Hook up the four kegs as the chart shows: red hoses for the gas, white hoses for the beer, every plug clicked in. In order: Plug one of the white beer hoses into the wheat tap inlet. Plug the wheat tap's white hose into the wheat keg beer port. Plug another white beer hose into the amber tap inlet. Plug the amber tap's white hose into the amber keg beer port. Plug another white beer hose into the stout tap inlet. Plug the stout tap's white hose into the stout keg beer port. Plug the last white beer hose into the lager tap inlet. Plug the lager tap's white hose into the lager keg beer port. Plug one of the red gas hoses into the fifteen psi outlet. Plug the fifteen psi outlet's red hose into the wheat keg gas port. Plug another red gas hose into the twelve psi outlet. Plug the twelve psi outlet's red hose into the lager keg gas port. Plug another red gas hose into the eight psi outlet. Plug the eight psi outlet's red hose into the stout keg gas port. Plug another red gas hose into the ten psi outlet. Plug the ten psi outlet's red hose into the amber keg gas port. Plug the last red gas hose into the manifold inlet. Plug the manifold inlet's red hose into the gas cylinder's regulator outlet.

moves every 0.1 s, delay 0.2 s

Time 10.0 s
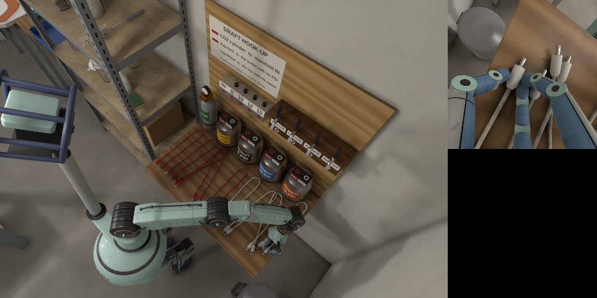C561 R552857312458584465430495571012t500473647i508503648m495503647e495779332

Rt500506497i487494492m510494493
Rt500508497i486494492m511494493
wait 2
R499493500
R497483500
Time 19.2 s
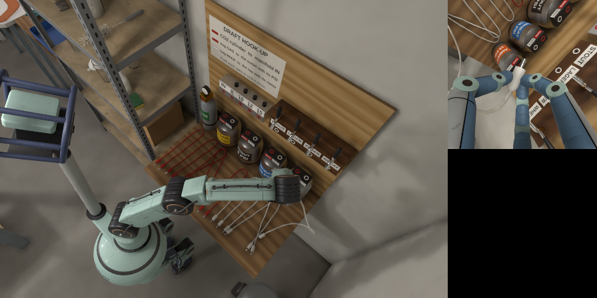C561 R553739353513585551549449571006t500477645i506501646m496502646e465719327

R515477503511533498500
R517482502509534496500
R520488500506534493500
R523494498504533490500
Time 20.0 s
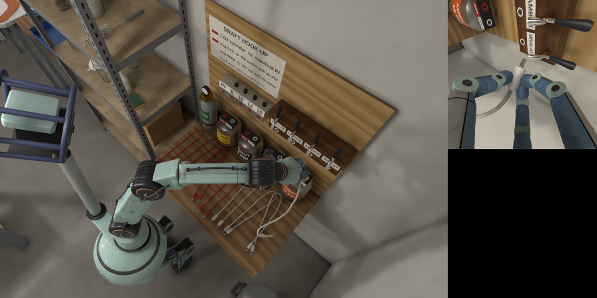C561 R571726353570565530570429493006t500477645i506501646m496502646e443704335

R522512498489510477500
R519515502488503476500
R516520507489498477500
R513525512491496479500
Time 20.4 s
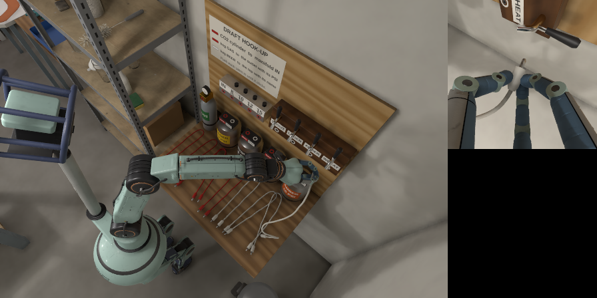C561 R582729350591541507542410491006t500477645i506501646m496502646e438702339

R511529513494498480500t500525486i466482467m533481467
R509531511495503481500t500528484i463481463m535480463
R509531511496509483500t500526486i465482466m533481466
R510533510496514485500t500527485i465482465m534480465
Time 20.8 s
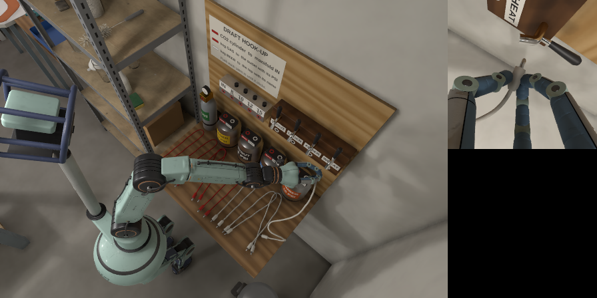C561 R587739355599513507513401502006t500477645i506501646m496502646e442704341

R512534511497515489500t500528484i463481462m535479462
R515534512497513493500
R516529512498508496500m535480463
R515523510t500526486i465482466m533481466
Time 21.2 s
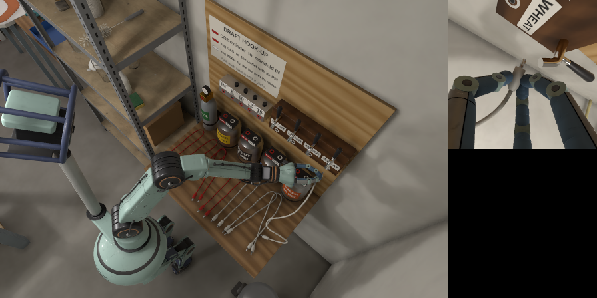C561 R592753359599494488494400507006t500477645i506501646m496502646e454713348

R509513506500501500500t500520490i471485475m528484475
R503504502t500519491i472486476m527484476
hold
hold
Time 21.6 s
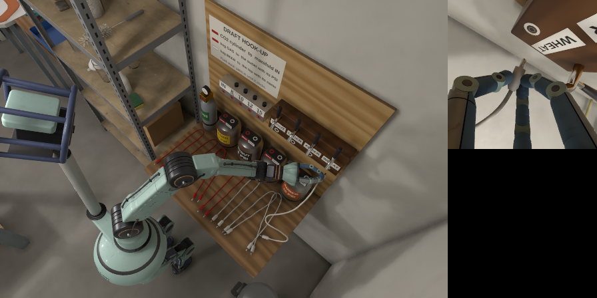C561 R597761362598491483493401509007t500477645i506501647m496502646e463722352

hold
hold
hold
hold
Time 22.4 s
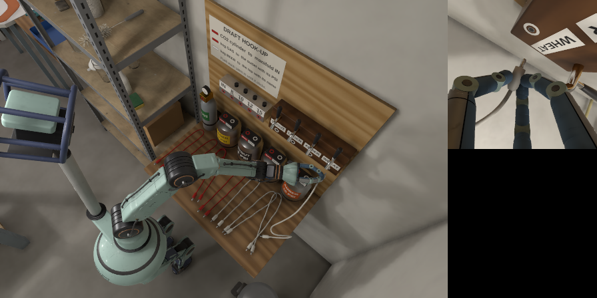C561 R597760362598492483493401509007t500477645i506501646m496502646e463722353

hold
hold
hold
hold
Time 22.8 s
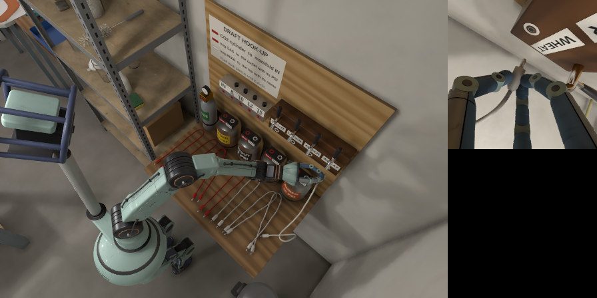C561 R597760362598492483493401509007t500477645i506501646m496502646e463722352

hold
hold
hold
hold
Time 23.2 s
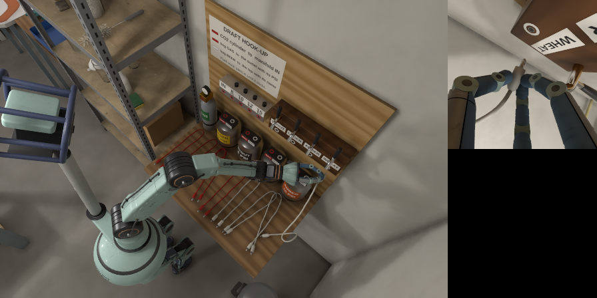C561 R597760363598492483493401509007t500476645i506501646m496502646e463722352

hold
hold
hold
hold
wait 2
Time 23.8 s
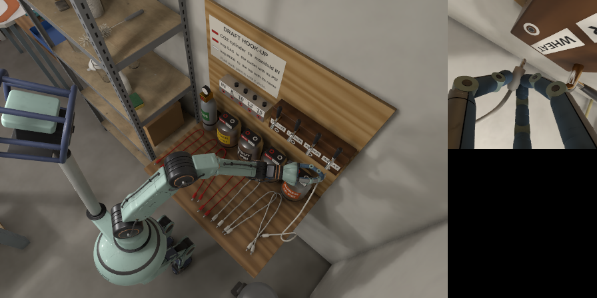C561 R597760362598492483493401509007t500476645i506501646m496502646e463722352

hold
hold
hold
hold
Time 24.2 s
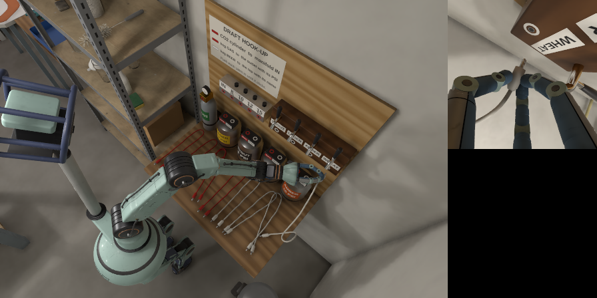C561 R597760362598492483493401509007t500476645i506501646m496502646e463722352

hold
hold
hold
hold
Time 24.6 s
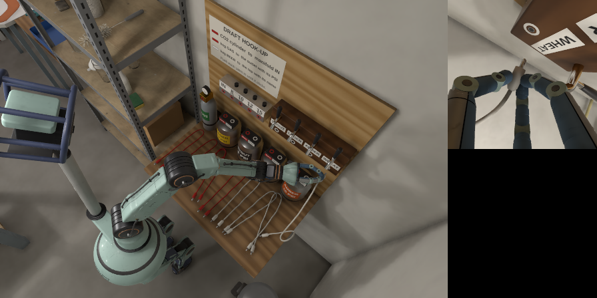C561 R597760362598492483493401509007t500476645i506501646m496502646e463722352

hold
hold
hold
hold
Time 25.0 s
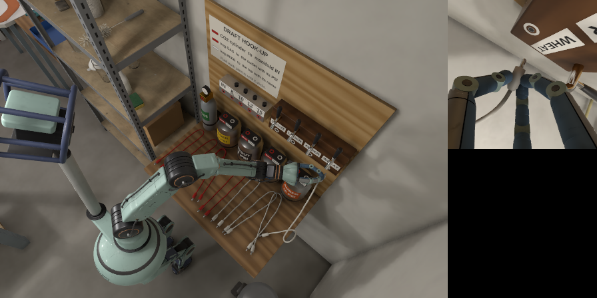C561 R597760362598492483493401509007t500476645i506501646m496502646e463722352

hold
hold
hold
hold
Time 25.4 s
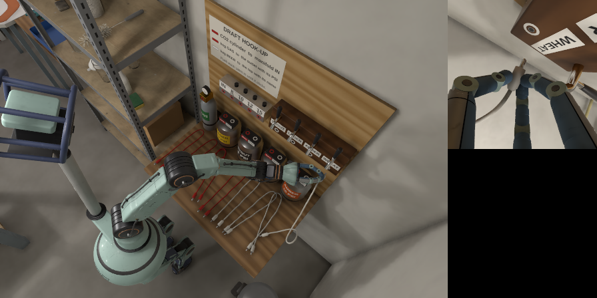C561 R597760362598492483493401509007t500476645i506501646m496502646e463722352

hold
hold
hold
hold
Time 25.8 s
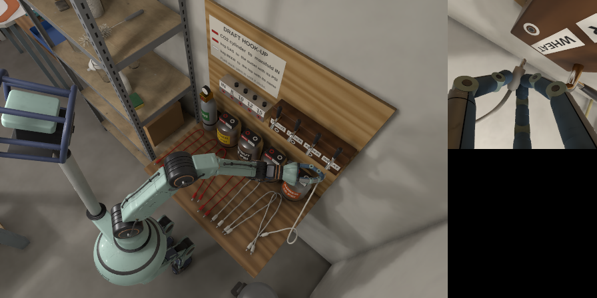C561 R597760362598492483493401509007t500476645i506501646m496502646e463722352

hold
hold
hold
hold
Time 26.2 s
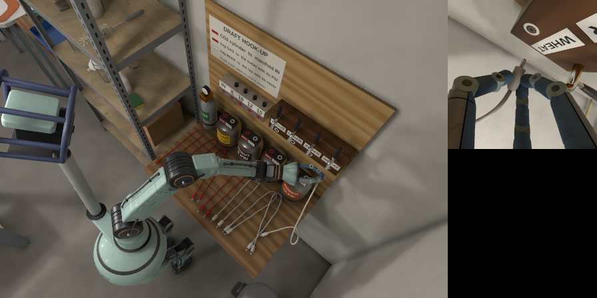C561 R597760362598492483493401509007t500476645i506501646m496502646e463722352

hold
hold
hold
hold
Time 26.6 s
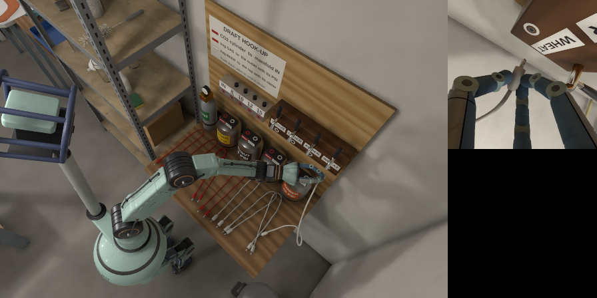C561 R597760362598492483493401509007t500476645i506501646m496502646e463722352

hold
hold
hold
hold
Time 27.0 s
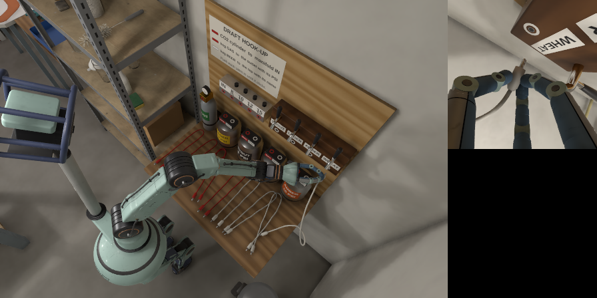C561 R597760362598492483493401509007t500476645i506501646m496502646e463722352

hold
hold
hold
hold
hold
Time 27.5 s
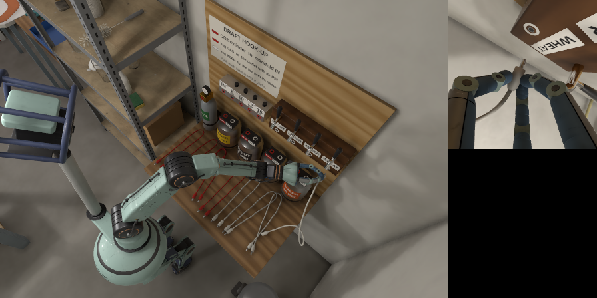C561 R597760362598492483493401509007t500476645i506501646m496502646e463722352

hold
hold
hold
hold
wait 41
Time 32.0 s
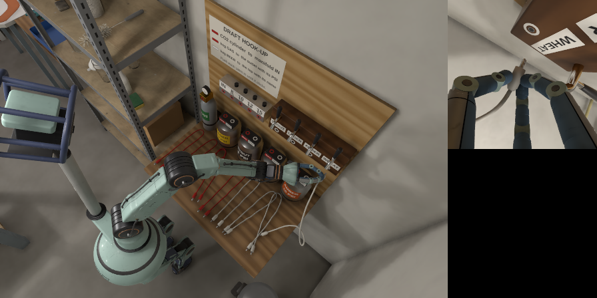C561 R597760362598492483493401509007t500476645i506501646m496502646e463722352

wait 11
R500504504501499500500
R499508508502499499500
R499509510502498499500
R499509509502498500500
R499505505
hold
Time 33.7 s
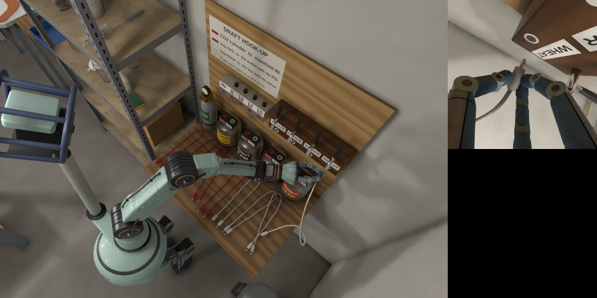C561 R597763365598491485492401506007t500476645i506501646m496502646e464723354

hold
hold
hold
hold
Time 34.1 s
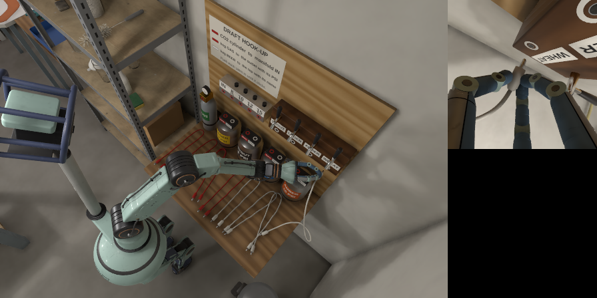C561 R597764367599492486492400505007t500476645i506501646m496502646e464723354

hold
hold
hold
hold
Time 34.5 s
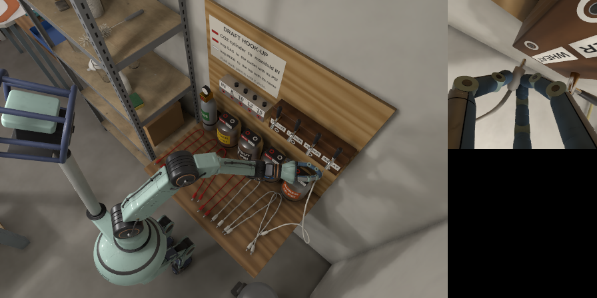C561 R597764367599492486492400505007t500476645i506501646m496502646e464723354

hold
hold
hold
hold
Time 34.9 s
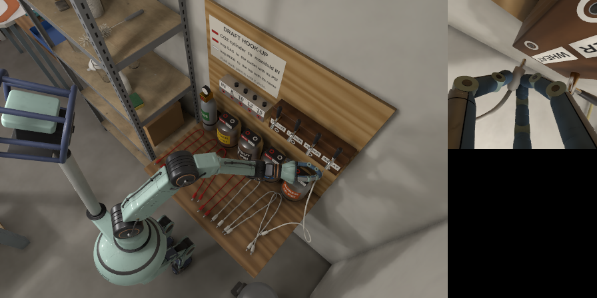C561 R597764367599492486492400505007t500476645i506501646m496502646e464723354

hold
hold
hold
hold
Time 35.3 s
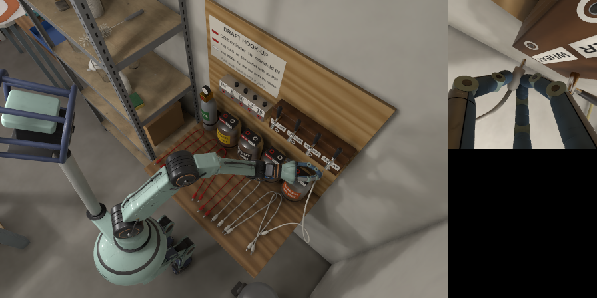C561 R597764367599492486492400505007t500476645i506501646m496502646e464723354

hold
hold
hold
hold
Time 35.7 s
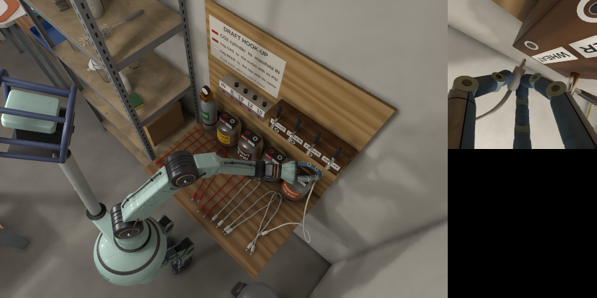C561 R597764367599492486492400505007t500476645i506501646m496502646e464723354

hold
hold
R504500503
R508499506499500500500
R510499508
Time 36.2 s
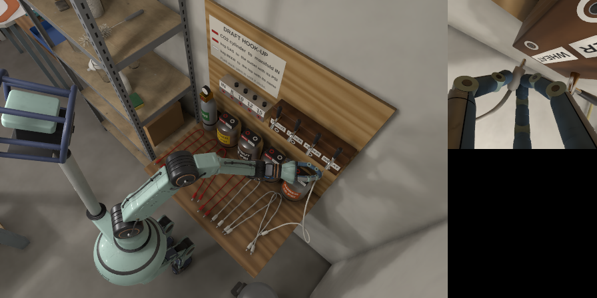C561 R597764367599492486492400505007t500476645i506501646m496502646e464723354

R509499508499501500500
R506499507
R504500505
R503500503
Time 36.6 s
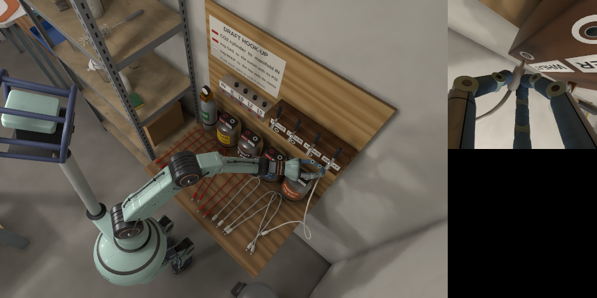C561 R601764370598491485492401506007t500476645i506501646m496502646e466726355

R502499502
R501500502
hold
hold
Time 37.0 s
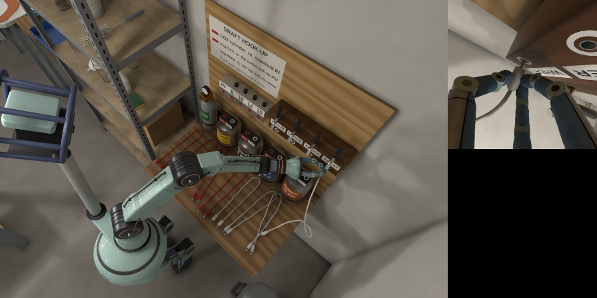C561 R602764371598491485492401507007t500476645i506501646m496502646e467728356

hold
R503500503t500523488i469484472m531483472
R505500505t500526486i466482467m533481467
R506500506t500529484i464481463m536480463
R507500508
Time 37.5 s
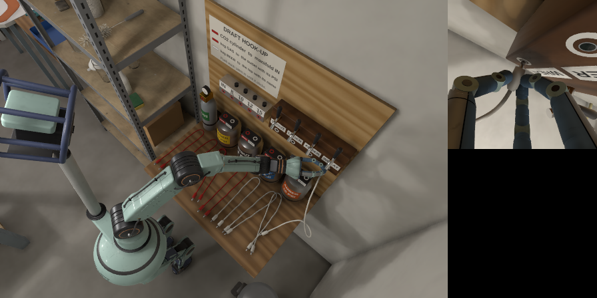C561 R602764371598491485492401507007t500477645i506501646m496502646e468728356

R506501507t500528484
R507501507
R507501508
R507501508
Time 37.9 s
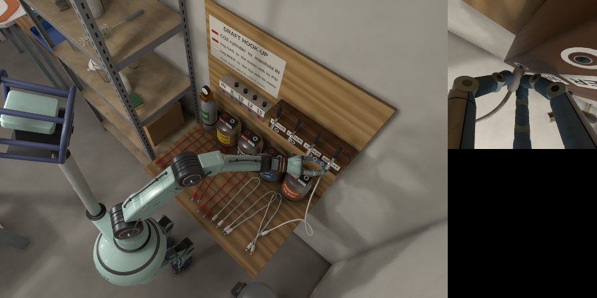C561 R603764373598491484492401507006t500477645i505501646m496502646e469730357

R507501507
Rm536479462
hold
hold
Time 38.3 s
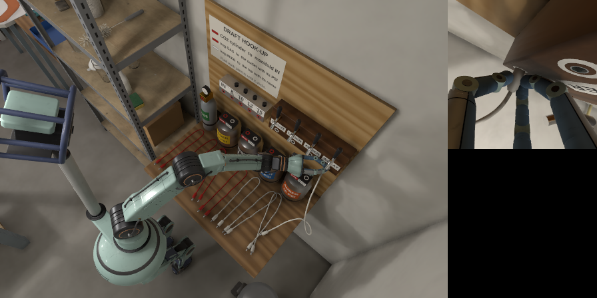C561 R604764374598492484493401507006t500478644i505502646m496502646e469731358

R504500504
R503500502
hold
hold
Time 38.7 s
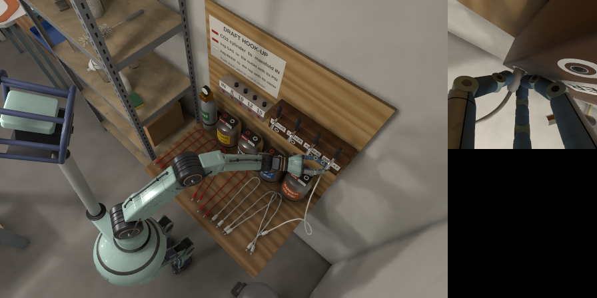C561 R604764374598492484493401507006t500478644i505502646m496502646e469731358

Rt500510495i478488482m523487481
Rt500485500i504503500m496503500
R503501503t500483499
Rt500482499i504505501
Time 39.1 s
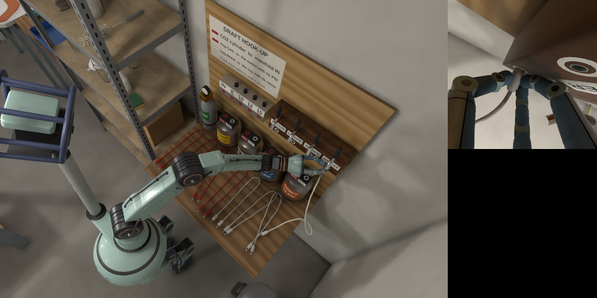C561 R604764374598491484492401507007t500476644i505501646m495502646e469731358

Rt500498500i508507503m500501500
Rt500507501i513508505
Rt500510501i518509507
Rt500507501i521509508
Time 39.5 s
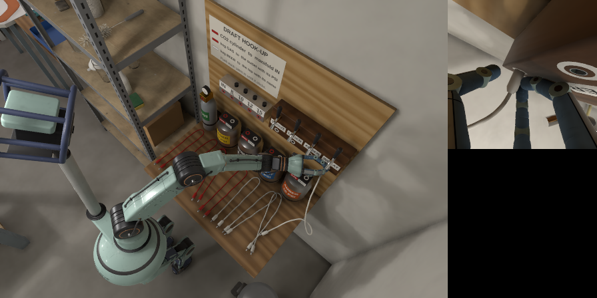C561 R604764374599491485492401507021t500461644i504504644m490505647e469731358

Ri522508507
Ri523507507m501499499
Ri522506506m502499499
Rm502498499
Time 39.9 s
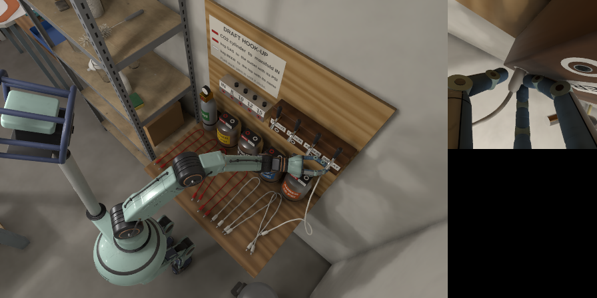C561 R604764374599491485492401506017t500470645i508505647m491505647e469731357

R500499504i520505504
R489501505i518505504
R476502504i516504503m500499500
R463503494499500501500i509502501m499499500
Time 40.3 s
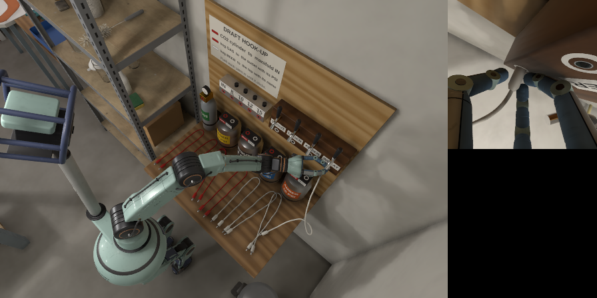C561 R604764373599491485492401506018t500470645i511506648m492505646e469730357

R458505483497499502500t500499500i494498498m499501501
R467514483490493509500t500498501i487497497
R479526489482487516500t500497501i488497497
R486532493478485519500i492498498
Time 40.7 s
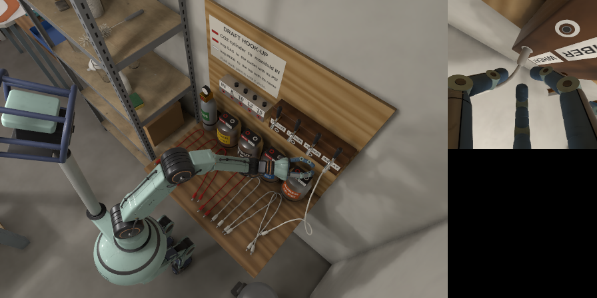C561 R588766370599494488495401510024t500470645i519508649m492504647e460721356

R489534495477485519500t500498501
R489534495476485520500
R488534494475485521500
R488533492475486521500
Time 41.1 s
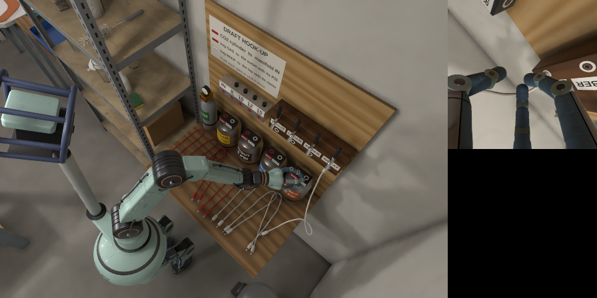C561 R582781368598520508515411543020t500467647i509505647m492505647e455714349

R489531490477488520500
R491524491483492516500
R494516494488495512500
R495512496491496510500
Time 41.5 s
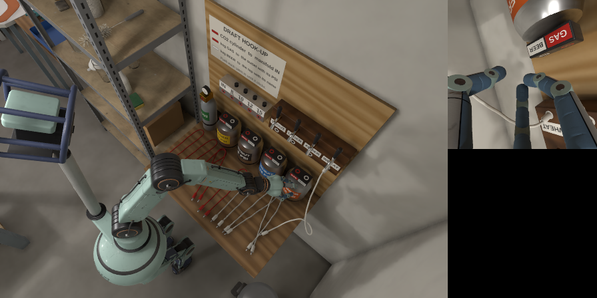C561 R576796364585551513526438574020t500466647i509505647m492505647e453712346

R495511495492497509500
R496511493492497508500
R495515491489495512500
R491523489485491518500
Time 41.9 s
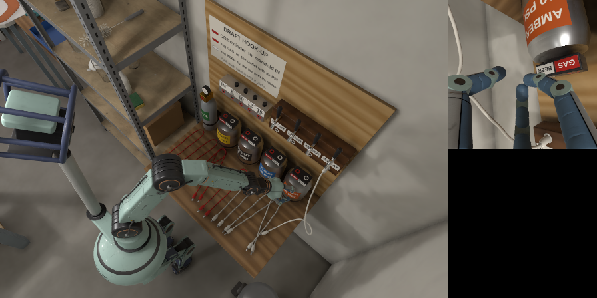C561 R574801362576564510529453583020t500466647i509505647m492505647e454712345

R488528486483488523500
R488528483483486525500
R488527482485485526500
R487526482488484527500
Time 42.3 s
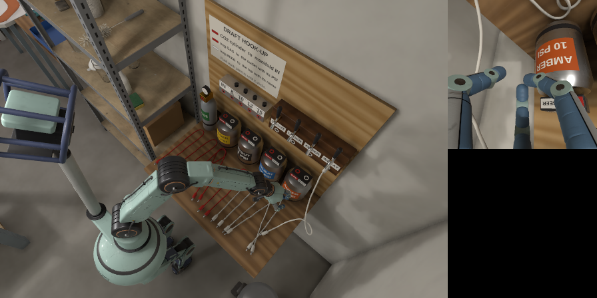C561 R569812356554584503525481595020t500466647i509505647m492505647e459715345

R487525481490483528500
R488524480492483527500
R489524478494483527500
R489522478495484527500
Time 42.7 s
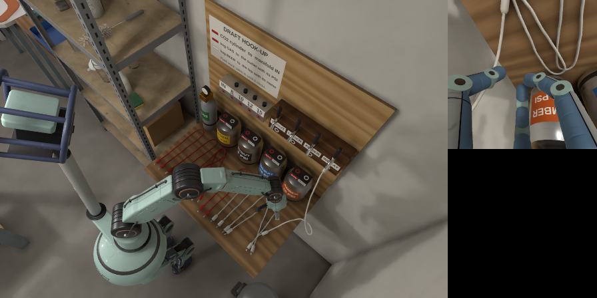C561 R562823348517598496503504600020t500466647i509505647m492505647e470725343

R489521477497484527500
R489520477499483527500
R489522478500484525500
R490525480501486522500
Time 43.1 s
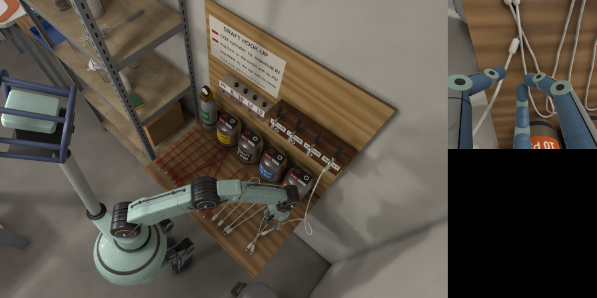C561 R556832338479597490476505597020t500466647i509505647m492505647e484745339

R492527485501491515500
R495528493501496507500
R497522498
R499511500
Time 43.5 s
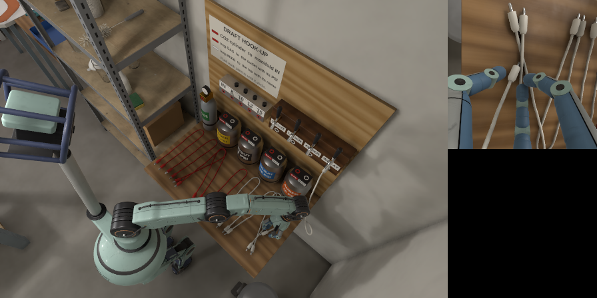C561 R552843330456589486459494591020t500466647i509505647m492505647e493772335

hold
hold
hold
R499503502502503495500
R496507505504506489500
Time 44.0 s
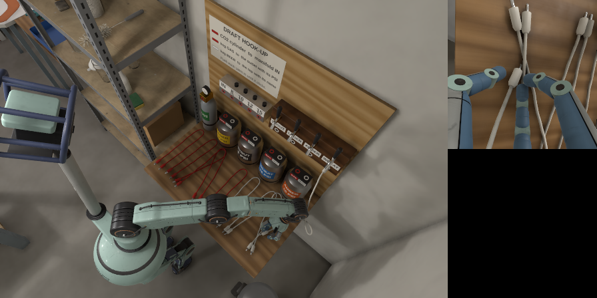C561 R552847330455588486459494591020t500466647i509505647m492505647e494776334

R494508505505508486500
R496509503504505491500
R500509501
R502510501500500499500
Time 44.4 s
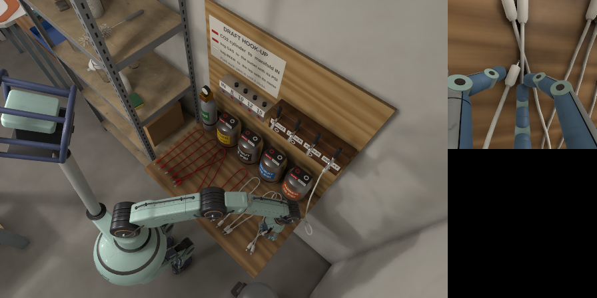C561 R550850332468594494466494594020t500466647i509505647m492505647e490759335

R502508501
R501504500
hold
hold
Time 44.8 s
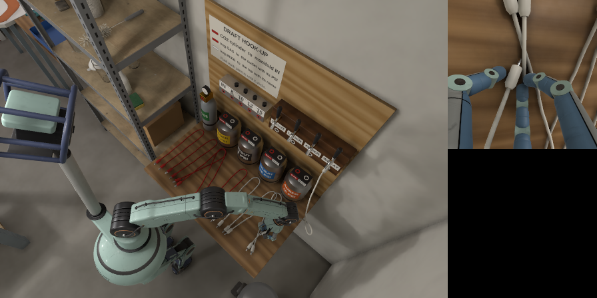C561 R551854333469595495466494594020t500466647i509505647m492505647e490759335

hold
R499500500503500494500
R498500499505500488500
R497499499505501485500
R497500500505501485500
